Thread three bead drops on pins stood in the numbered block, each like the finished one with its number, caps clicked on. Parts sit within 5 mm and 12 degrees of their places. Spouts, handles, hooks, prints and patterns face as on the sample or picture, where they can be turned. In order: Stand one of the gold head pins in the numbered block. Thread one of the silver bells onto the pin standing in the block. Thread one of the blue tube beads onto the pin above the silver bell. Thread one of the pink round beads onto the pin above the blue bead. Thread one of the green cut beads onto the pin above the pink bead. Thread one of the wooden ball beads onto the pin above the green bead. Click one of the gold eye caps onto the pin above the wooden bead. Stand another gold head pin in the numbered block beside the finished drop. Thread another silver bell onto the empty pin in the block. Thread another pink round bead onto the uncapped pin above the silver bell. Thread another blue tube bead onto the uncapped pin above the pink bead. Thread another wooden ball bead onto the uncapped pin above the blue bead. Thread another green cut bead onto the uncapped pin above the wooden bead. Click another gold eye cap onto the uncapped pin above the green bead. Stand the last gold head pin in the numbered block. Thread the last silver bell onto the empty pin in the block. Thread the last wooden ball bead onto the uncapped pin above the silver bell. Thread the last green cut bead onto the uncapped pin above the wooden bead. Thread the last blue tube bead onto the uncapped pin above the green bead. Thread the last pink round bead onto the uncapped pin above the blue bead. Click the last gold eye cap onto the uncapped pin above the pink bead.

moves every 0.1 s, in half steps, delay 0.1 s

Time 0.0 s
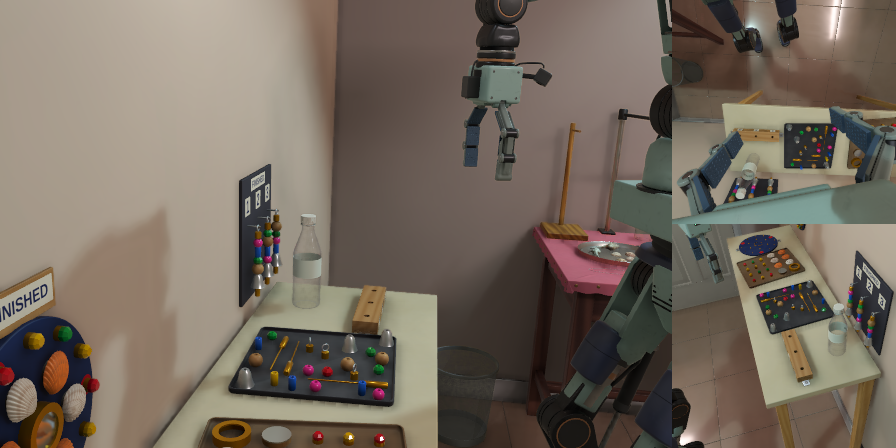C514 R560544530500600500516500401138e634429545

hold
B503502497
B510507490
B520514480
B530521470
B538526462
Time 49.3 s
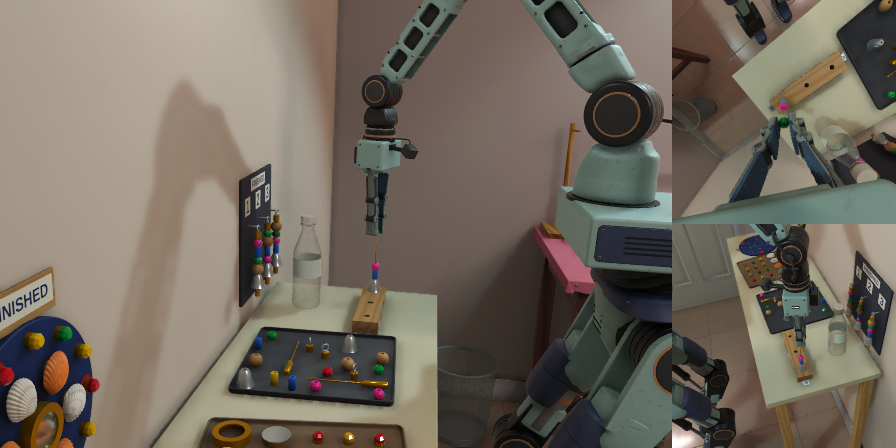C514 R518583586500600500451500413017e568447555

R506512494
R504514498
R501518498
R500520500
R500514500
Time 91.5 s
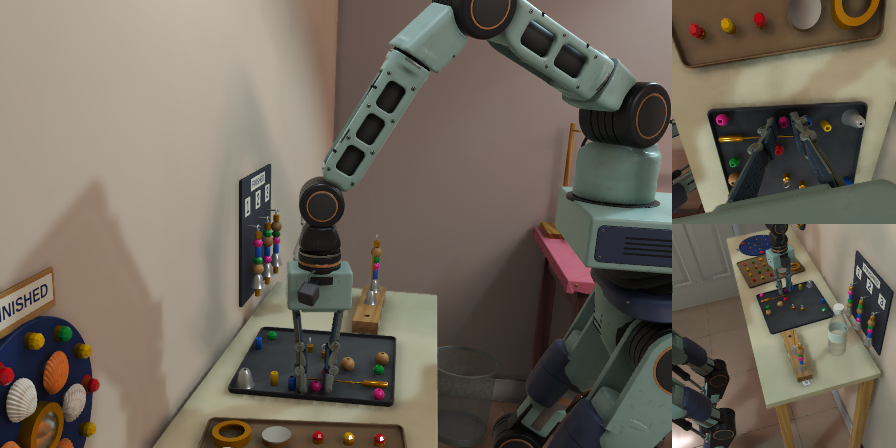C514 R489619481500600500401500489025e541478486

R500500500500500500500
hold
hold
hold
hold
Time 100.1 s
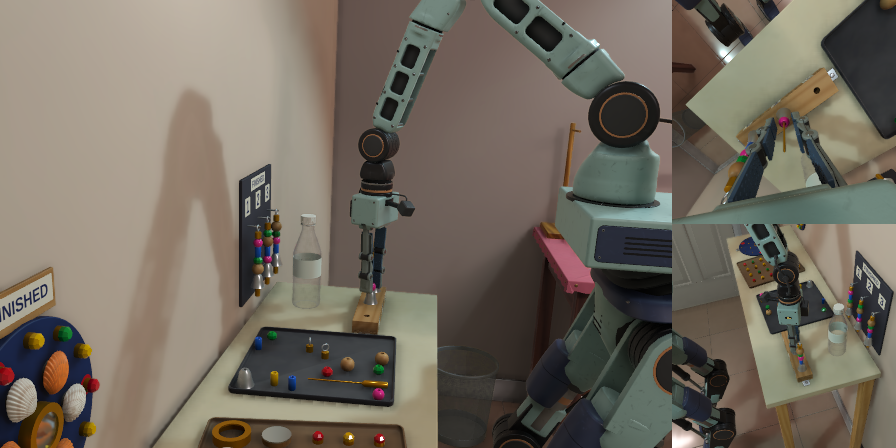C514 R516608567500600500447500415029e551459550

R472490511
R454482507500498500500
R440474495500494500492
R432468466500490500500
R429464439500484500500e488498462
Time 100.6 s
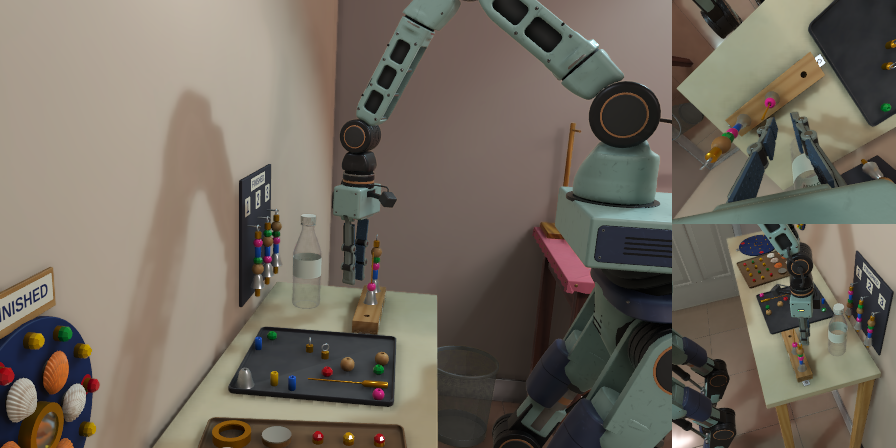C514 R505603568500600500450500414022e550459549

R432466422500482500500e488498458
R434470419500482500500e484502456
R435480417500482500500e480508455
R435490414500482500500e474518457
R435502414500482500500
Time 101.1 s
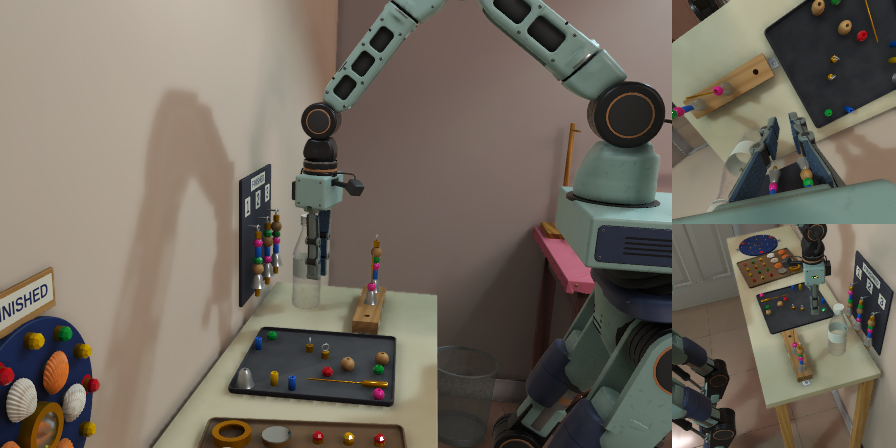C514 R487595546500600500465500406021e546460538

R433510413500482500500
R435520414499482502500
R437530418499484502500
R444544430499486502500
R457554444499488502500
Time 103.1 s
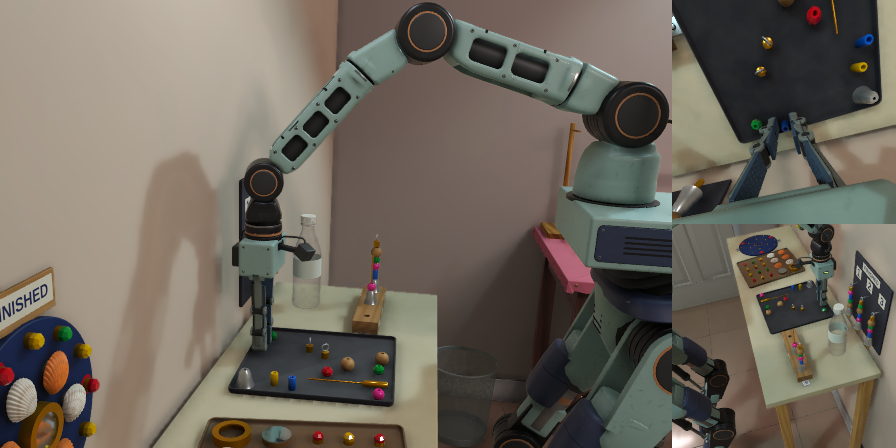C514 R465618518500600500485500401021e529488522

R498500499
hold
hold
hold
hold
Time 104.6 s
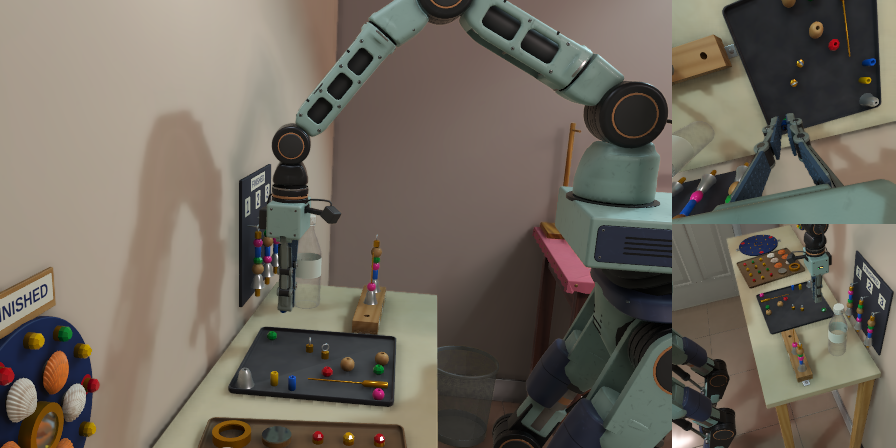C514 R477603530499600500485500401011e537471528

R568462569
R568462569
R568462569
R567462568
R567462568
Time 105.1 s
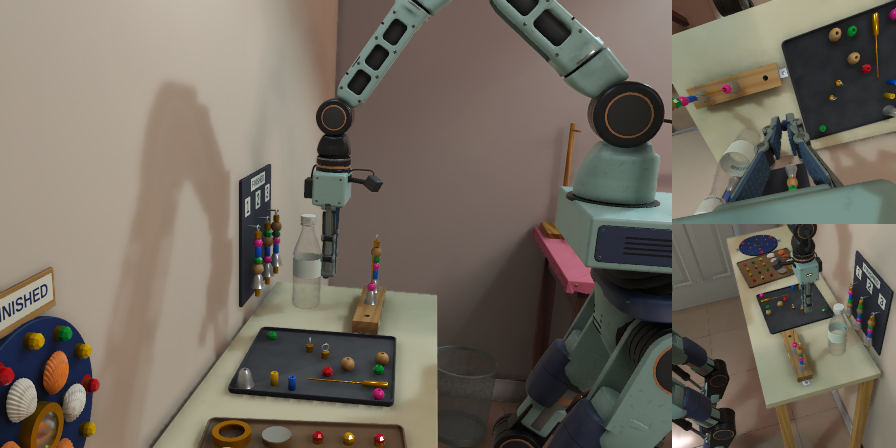C514 R496592548499600500485500401011e550455538

R568462566
R564464564
R559468558
R543478542
R526486527
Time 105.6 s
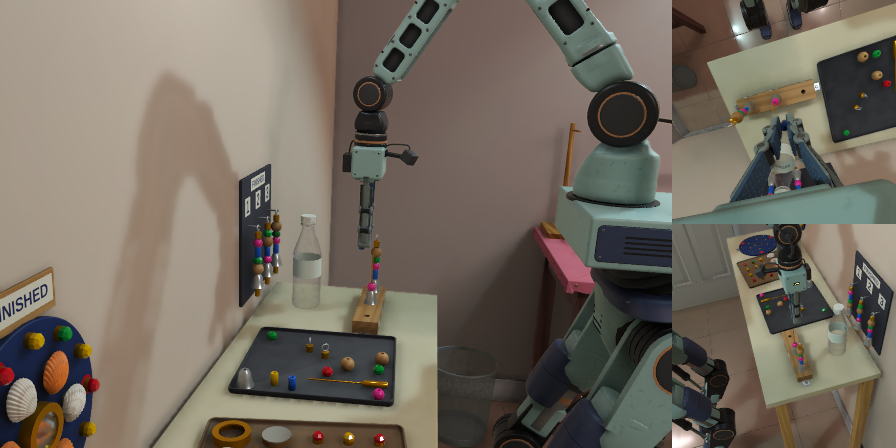C514 R513583565499600500485500401011e565445546

R511494513
hold
R500500500
hold
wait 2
R505504499
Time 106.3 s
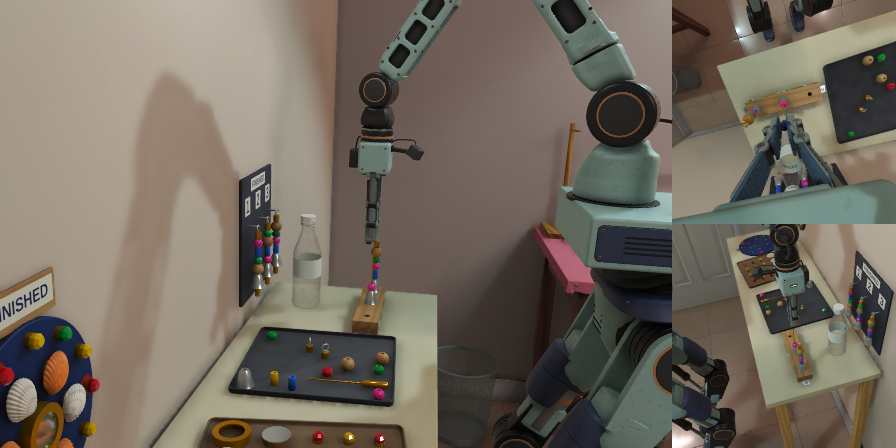C514 R515581567500600500485500401011e567443547

R513508498
R513512498
R507516500
R505520499
R503520499
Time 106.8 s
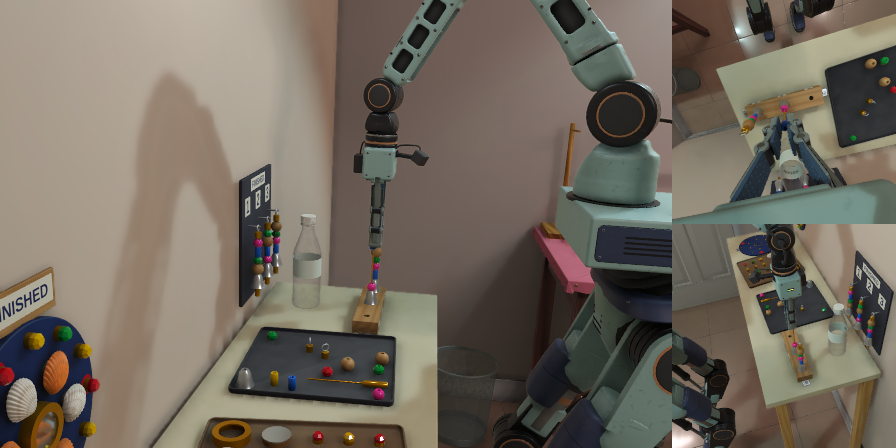C514 R518585567500600500485500401011e567444547

R500512500
hold
hold
hold
R500516500
R500536500
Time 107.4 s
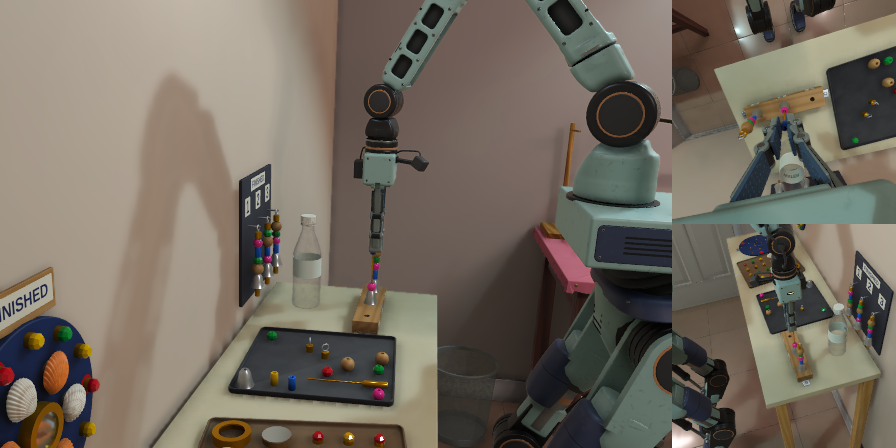C514 R518587567500600500485500401011e565445548

R500558500
R503568499
R503556499
R503536499500500500512
R501514498
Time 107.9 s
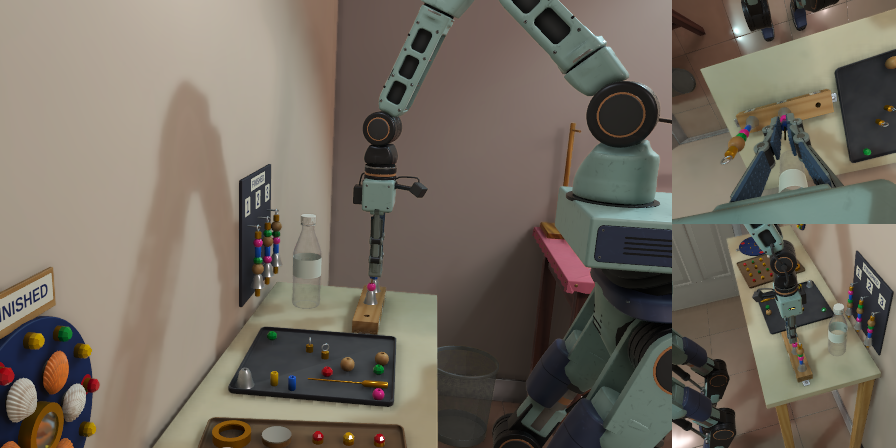C514 R518601567500600500485500401011e557453552

R500504500
hold
hold
hold
R511496497
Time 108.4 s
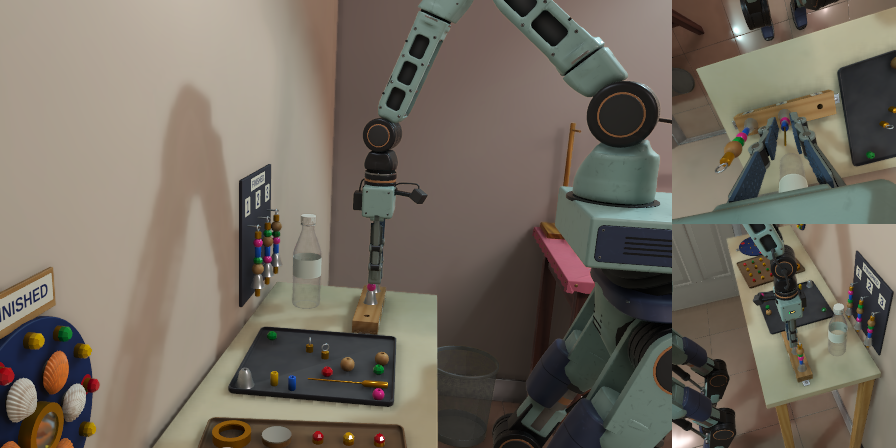C514 R518603567500600500485500401023e556455552

R525492494
R531490483
R527492467500500500510
R510496441
R494502420
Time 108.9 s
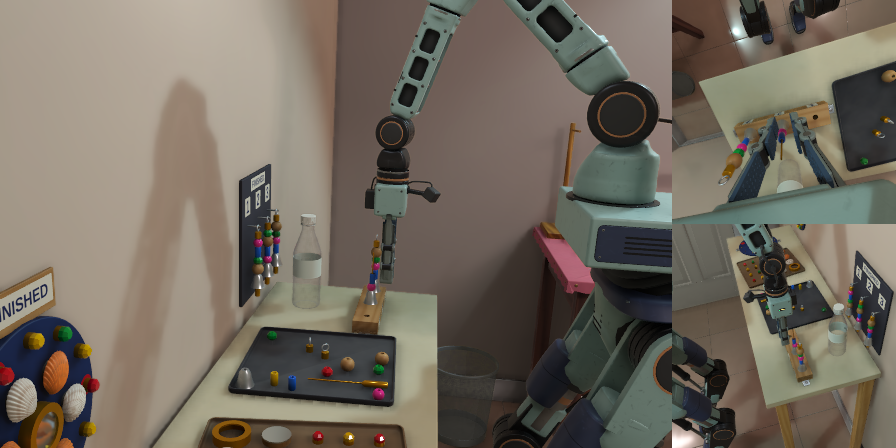C514 R524601559500600500485500401032e558451547

R479506406
R471508404
R467510403
R466510405
R463510406
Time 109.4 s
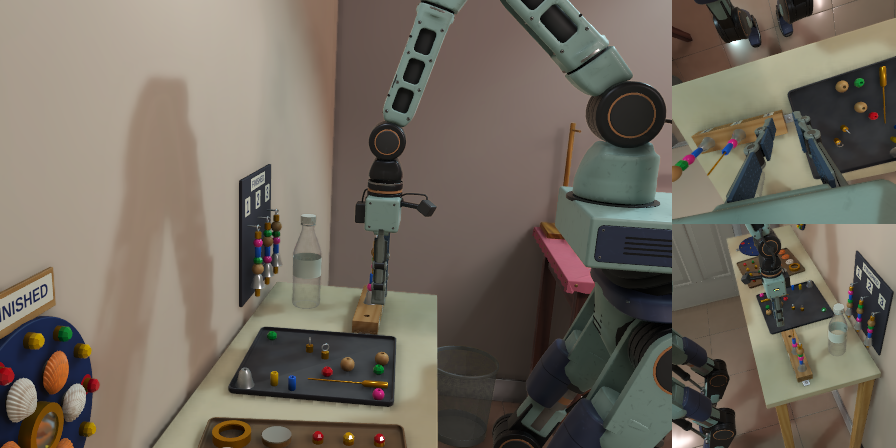C514 R517603536500600500485500401033e552452533

R463510406
R465512407
R463514406
R466516412
R470518422
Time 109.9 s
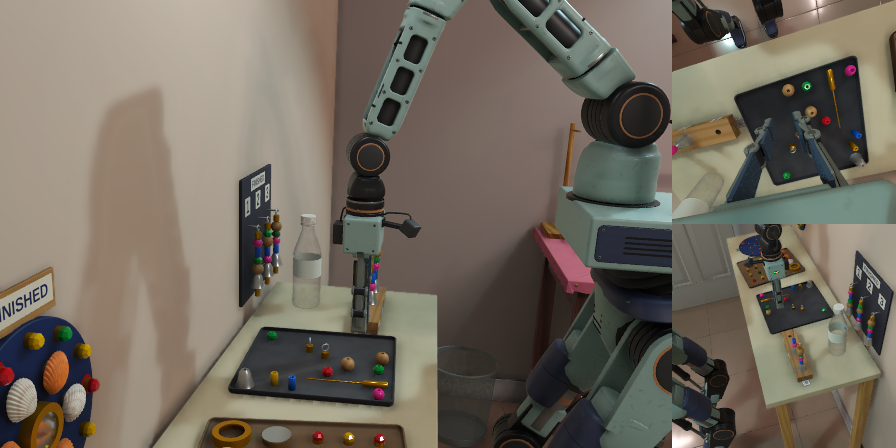C514 R506607508500600500485500401033e546458512

R478520443
R486518468
R496510488
R499504497
hold
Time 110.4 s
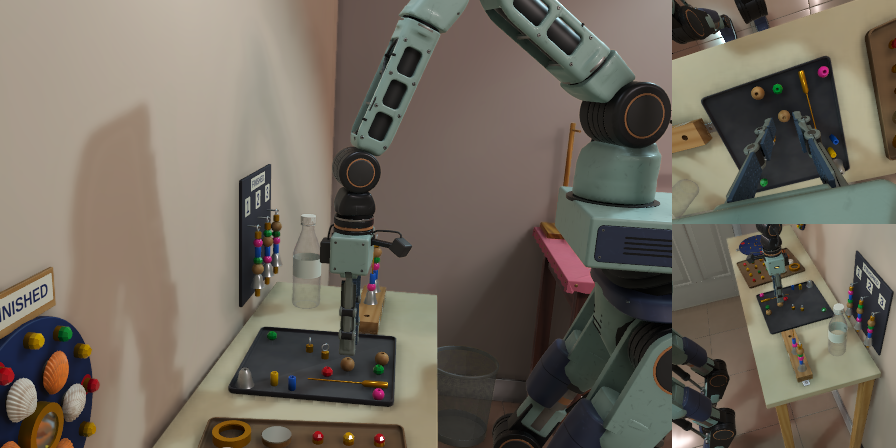C514 R502610500500600500485500401033e543462507

hold
hold
R499518502
R499536502
R499542502
R500536500
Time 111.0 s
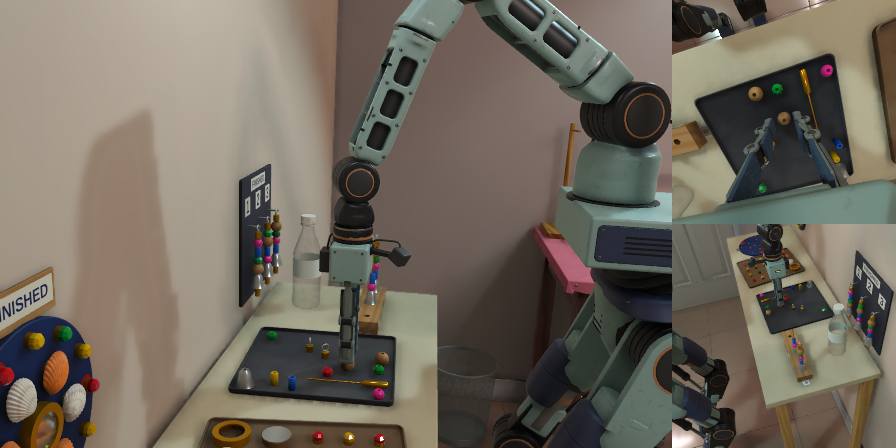C514 R502615500500600500485500401033e541465507

R500520500
R500506500
hold
R500500500500500500467
R500500500
hold
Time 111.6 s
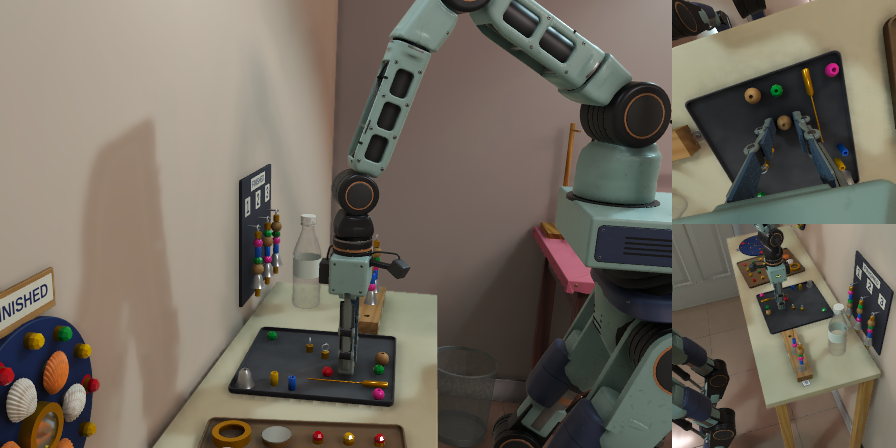C514 R502619500500600500485500401030e539469506

hold
hold
hold
hold
hold
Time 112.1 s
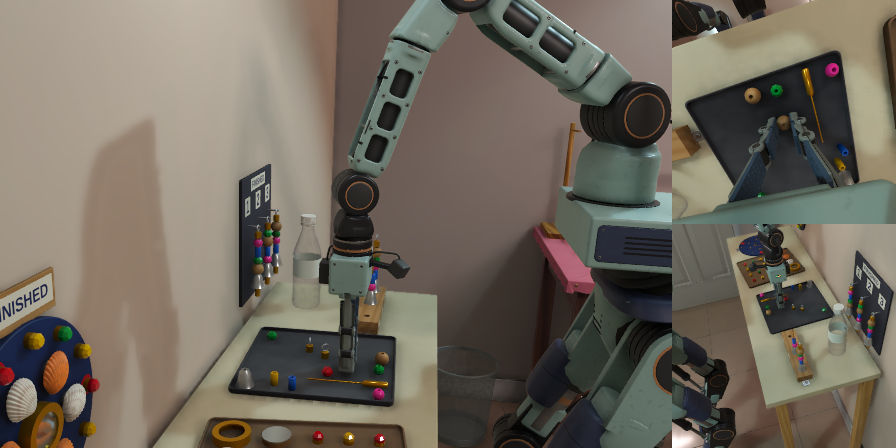C514 R502619500500600500485500401022e539469506

R500486500
R501472505
R506458522
R508450545
R509446566
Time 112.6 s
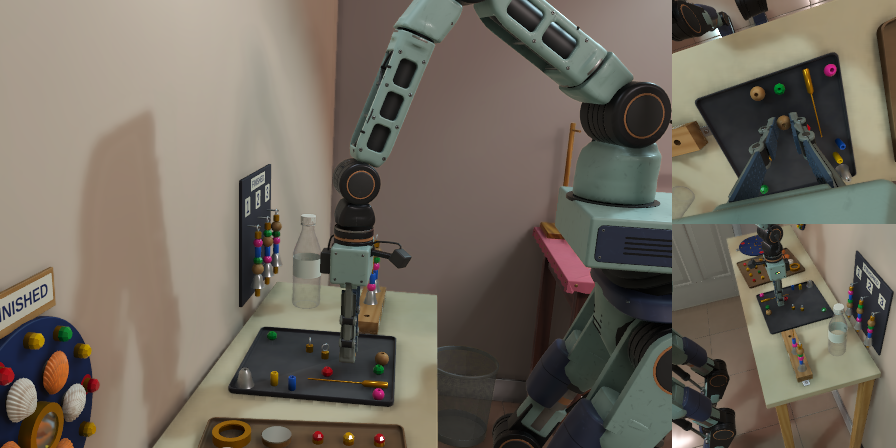C514 R503612503500600500485500401022e543462510

R512450582
R517454589
R517458592
R515460593
R516462591
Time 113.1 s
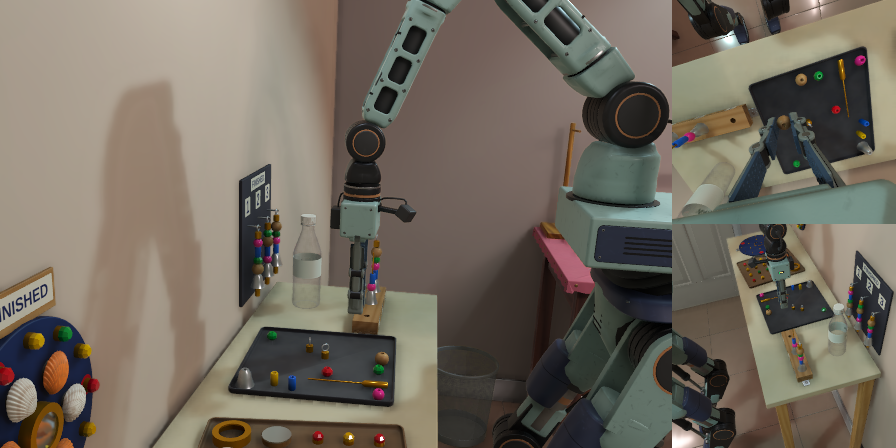C514 R507600524500600500485499401022e550453524

R516464591
R516464591
R516462591
R515462593
R513464587
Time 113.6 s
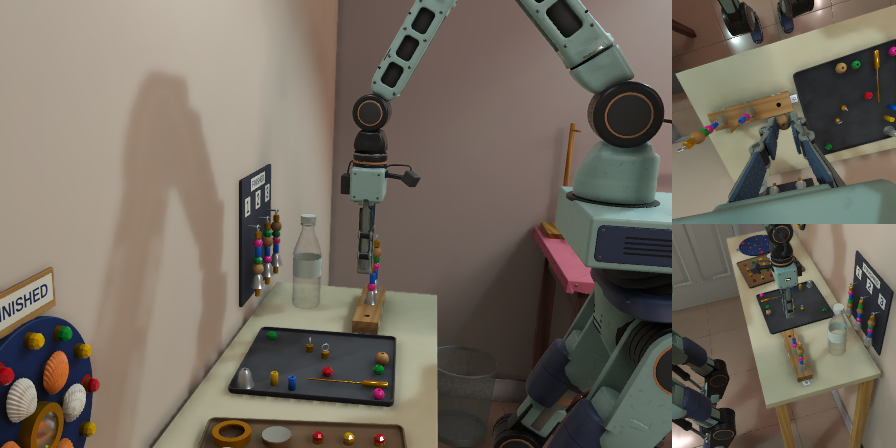C514 R511590549500600499485499401022e559447538

R513468580
R510476557
R505484535
R502494515
hold
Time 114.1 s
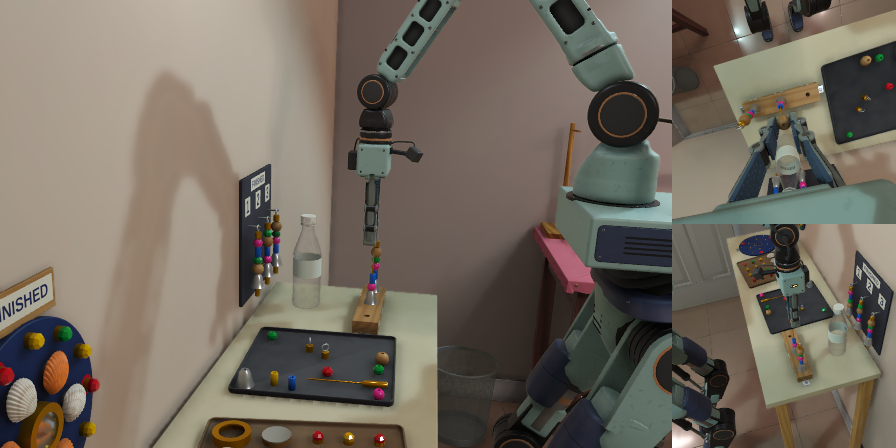C514 R515582567500600500485500401022e566444545

hold
hold
R500500500
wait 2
R504504500
R508508498
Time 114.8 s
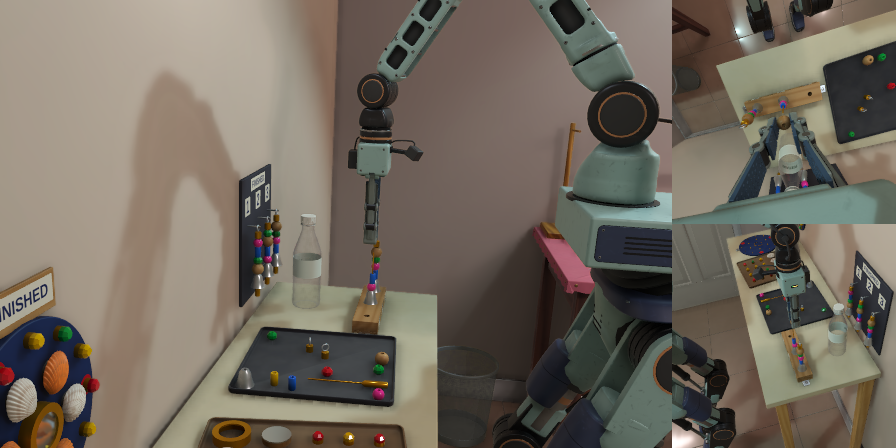C514 R515582567500600500485500401022e566444545

R508514498
R505516499
R503518499
R502518501
R500512500
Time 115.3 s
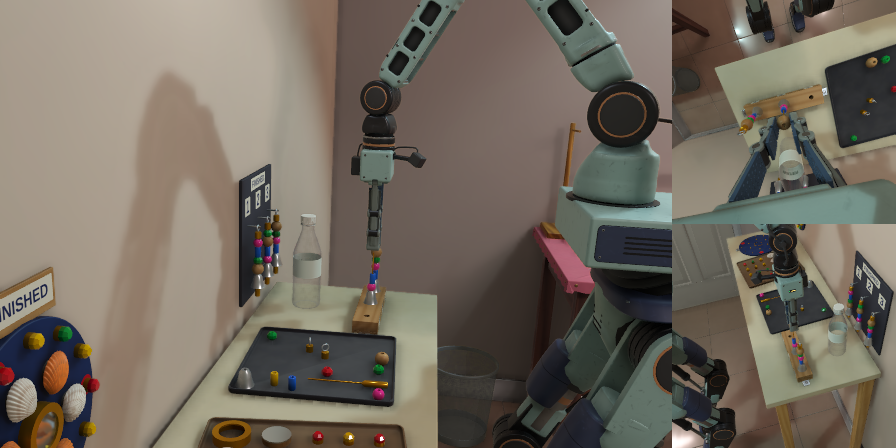C514 R516586567500600500485500401022e565445546

hold
R500500500
hold
R500502500
R500510500
R500522500
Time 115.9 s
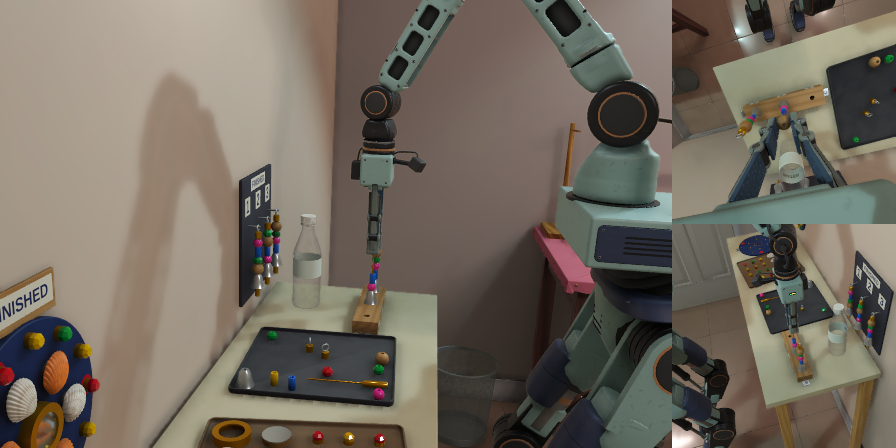C514 R517588567500600500485500401022e563446547

R500538500
R500546500
R500538500
R500524500500500500512
hold
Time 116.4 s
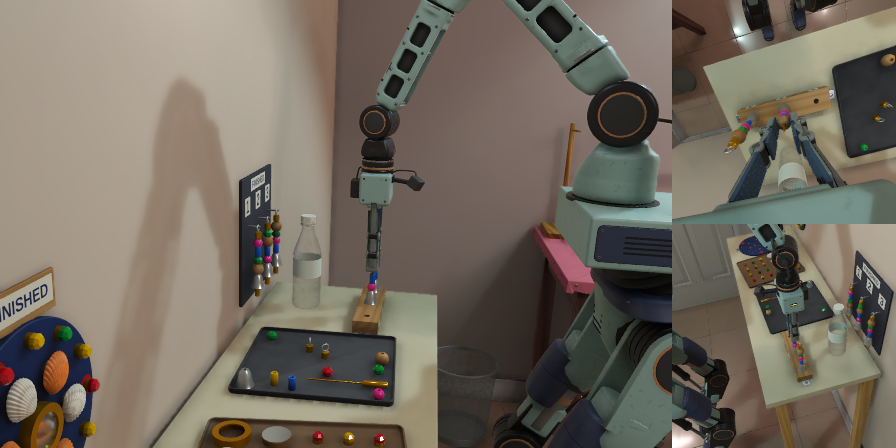C514 R517597567500600500485500401024e558452549

hold
R500500500
hold
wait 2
R500486500
R500468500
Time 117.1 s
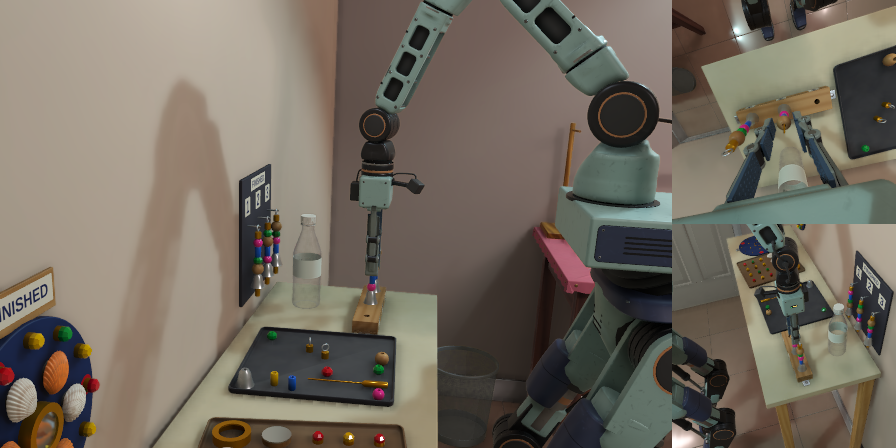C514 R517598567500600500485500401034e557452549

R500440500
R500416500
R500402500
R501400498
R501416494500498500500
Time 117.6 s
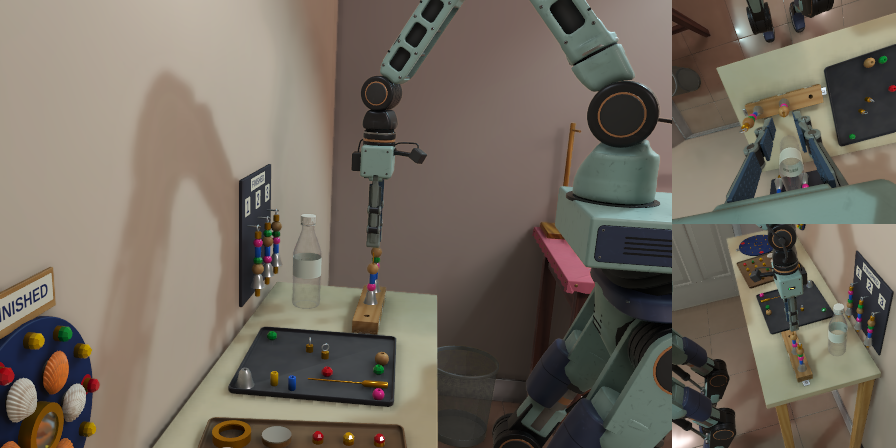C514 R517577567500600500485500401034e571440543

R502436485500498500494
R506466459
R507492434500498500500
R499514423500496500500
R482528424500496500500
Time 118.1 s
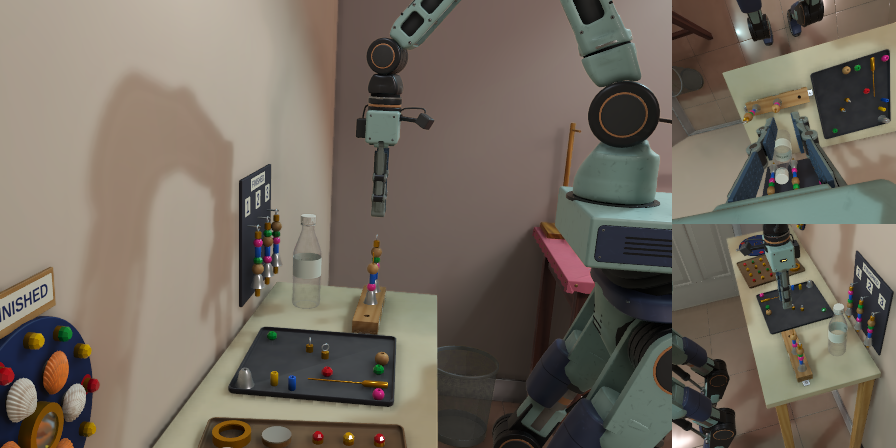C514 R518566558499600500486500401028e578435537

R458540431499496497500e452524495
R435544441498494499500e436536499
R420544450e428544496
R414542456499496502500
R410542463500494500500
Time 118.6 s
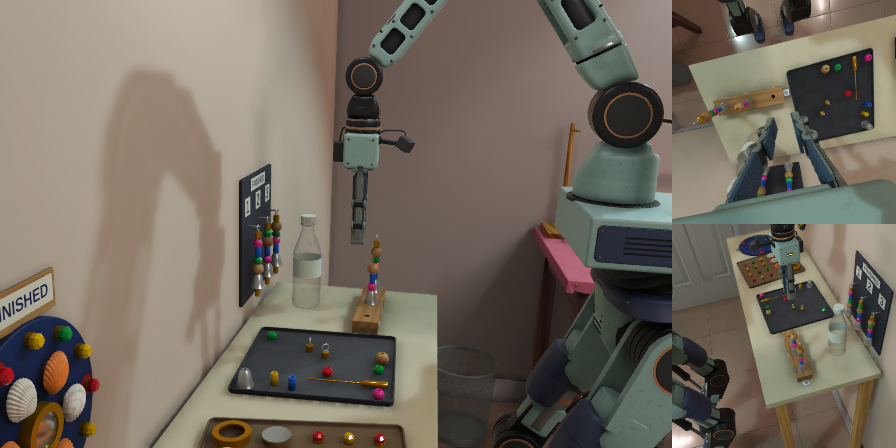C514 R502577540500600500490500400028e560445534

R408542466499494502500
R406544470499494502500
R409546474501494503500
R417556476501496503500
R429568479499496502500
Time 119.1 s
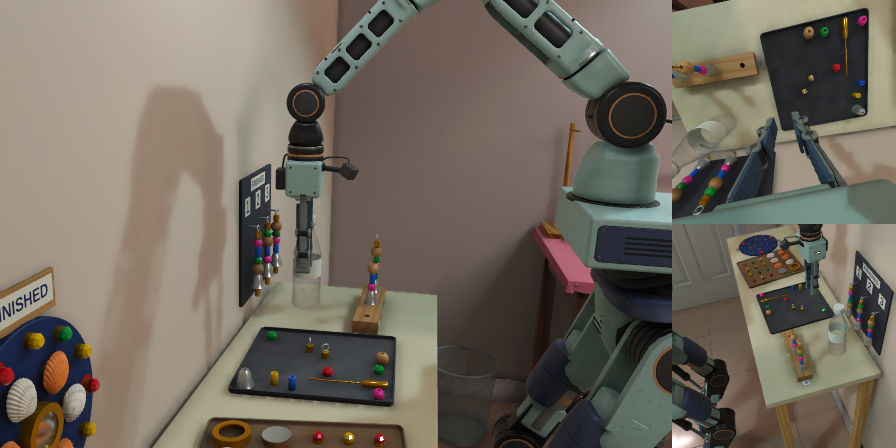C514 R480588532501600500496500400028e545460531

R450578486
R474580494501498503500
R489562498
R496542502
R498518503
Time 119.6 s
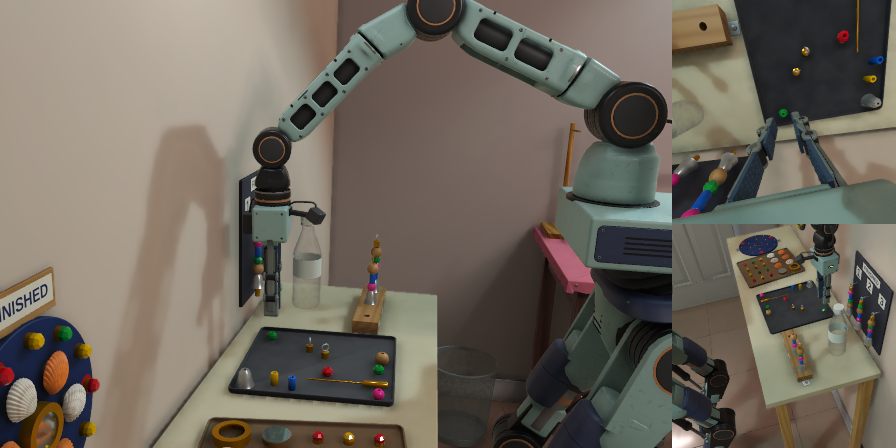C514 R468607528501600500498500400028e533478529

R502506501499500502500
hold
hold
R499510502
R502520501
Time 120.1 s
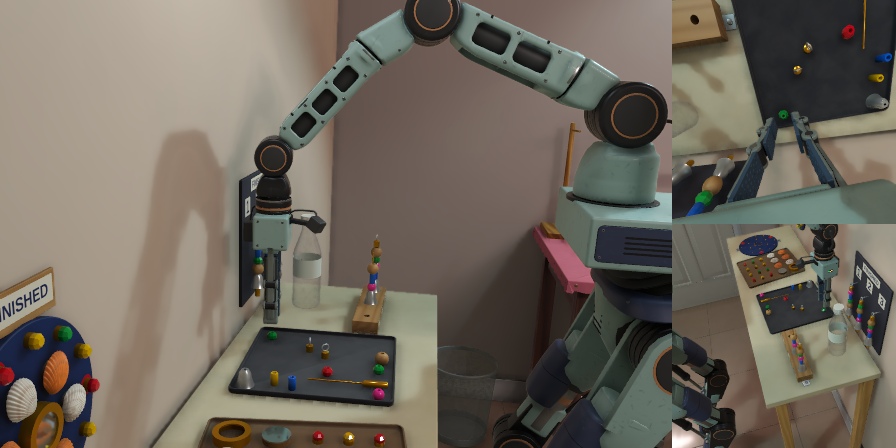C514 R468610529500600500498500400028e532480530

R502534501
R500540500
R500536500
R500522500
R500510500
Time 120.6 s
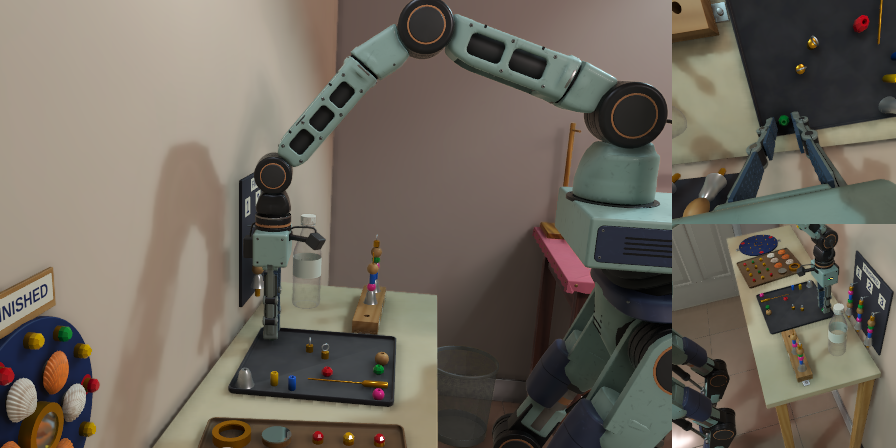C514 R468619529500600500498500400028e530486530

R500502500
hold
R500500500500500500472
hold
R500500500
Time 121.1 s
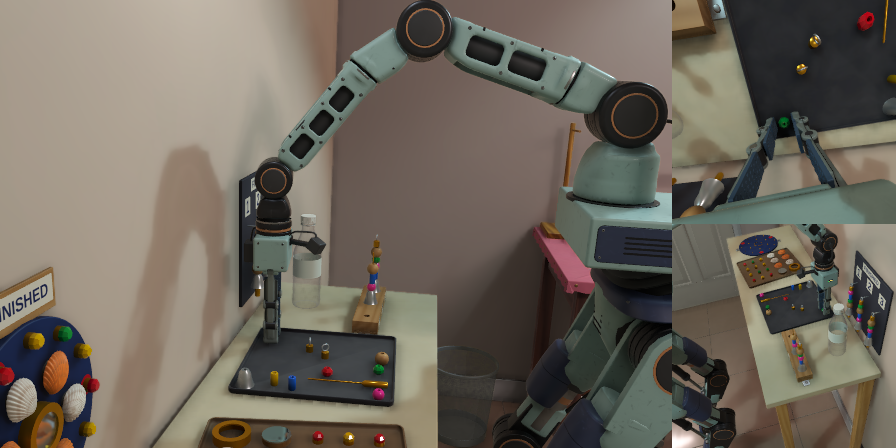C514 R468619529500600500498500400026e530486530

hold
hold
hold
hold
hold
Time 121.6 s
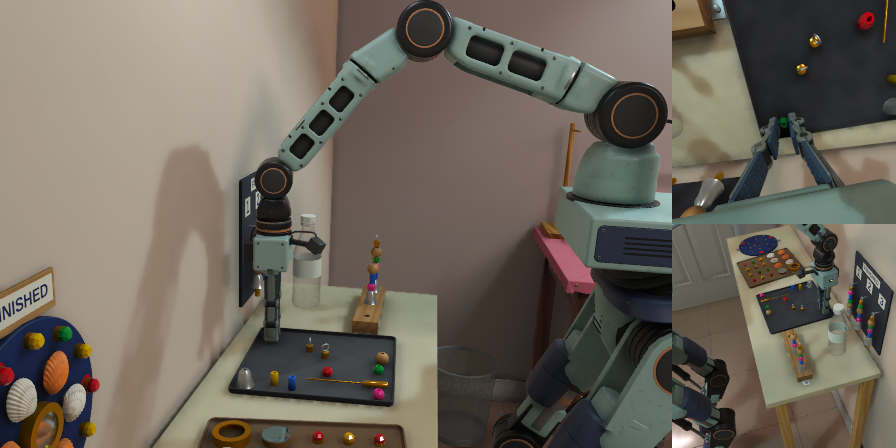C514 R468619529500600500498500400017e530486530

R500486500
R500468500
R500438500
R504418500
R514404504500506500500
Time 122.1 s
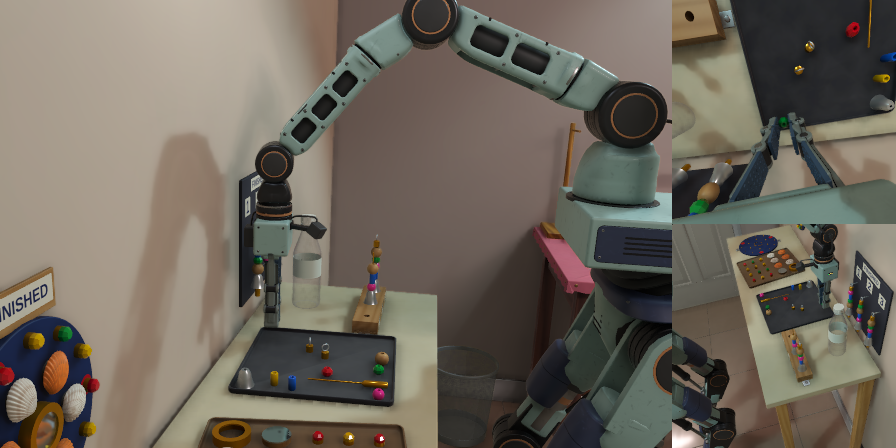C514 R468610529499600500498500400017e532481530

R531404507501514498500
R554418511499518497500
R574434512499520497500
R589450518501522498500
R597462521501524498500
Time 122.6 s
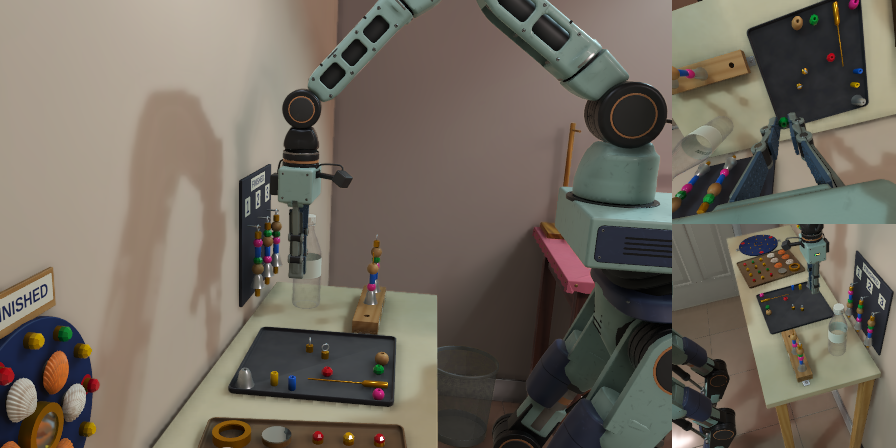C514 R482588531499600500483500401017e545460530

R596468527499522497500
R586470535499522497500
R560478540499518497500
R529488545499514497500
R499498553501514498500
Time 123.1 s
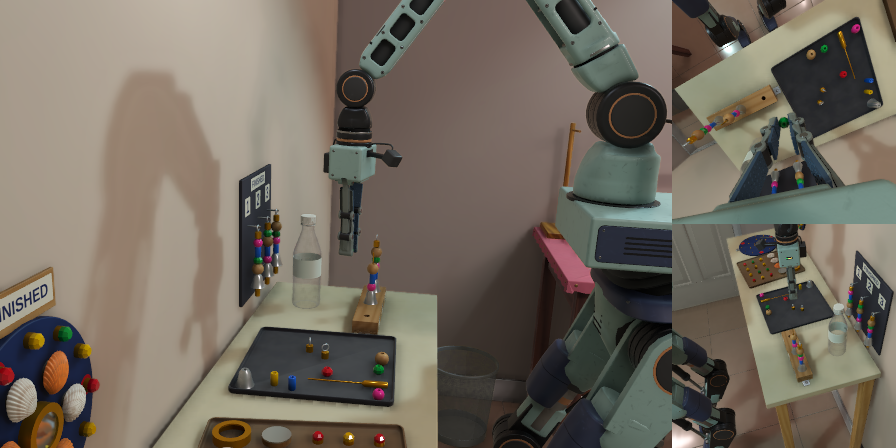C514 R503580540500600500465500406017e561444531

R485504561500514500500
R501508573500516500500
R526508581500518500500
R550510576502516501500
R559508565502510501500
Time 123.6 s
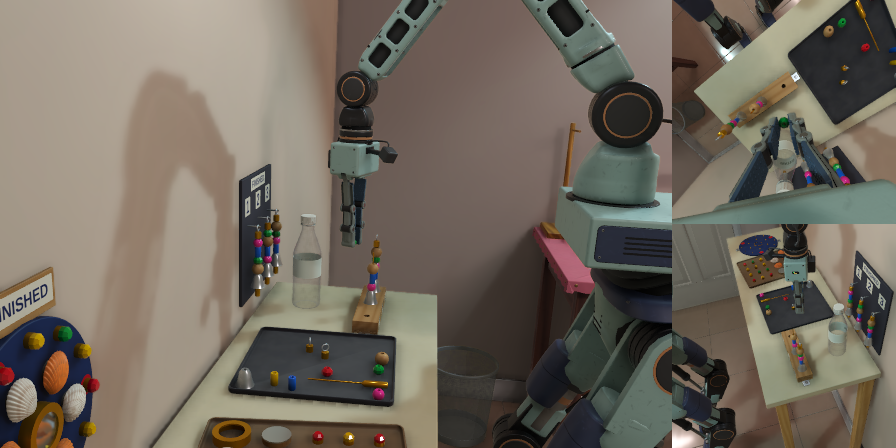C514 R508582561500600500450500413017e562445540

R550506546
R532502528
R515502514
hold
hold
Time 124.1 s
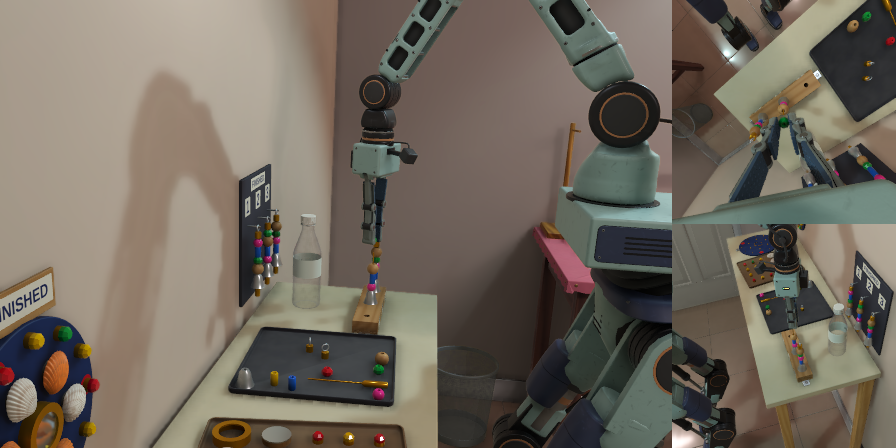C514 R516583568500600500449500414017e565444543

hold
hold
R501504498
R505508496
R506514494
R505516496
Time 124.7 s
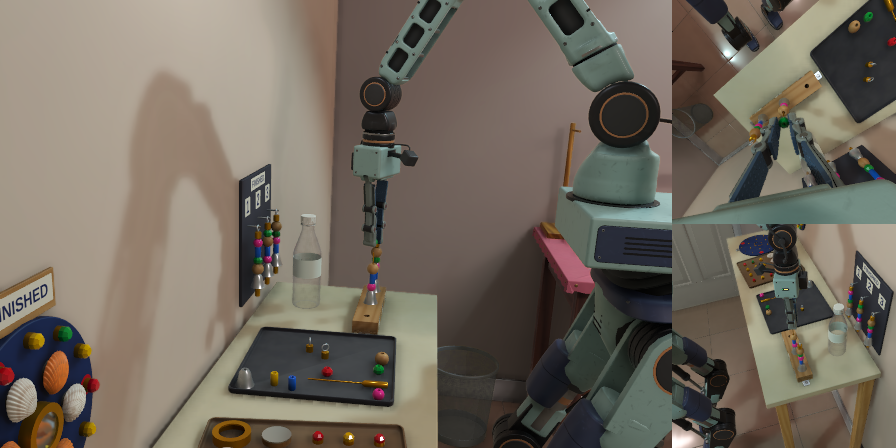C514 R516584567500600500449500414017e565444543

R501518498
R500518500
R500512500
hold
hold
